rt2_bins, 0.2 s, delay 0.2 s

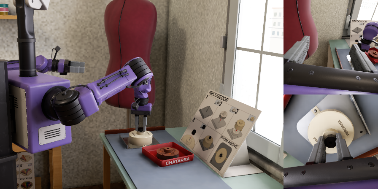R 579 -83 782, 0 0 -100, -59 81 0, 27. L 499 281 1044, 81 -59 -7, -59 -80 -12, 94. Base. Camera -565 -1204 1313, 70 68 -22, 70 -71 2

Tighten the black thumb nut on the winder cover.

0 128 128 128 128 128 128 154 128 128 128 128 128 128 0 128 128 128
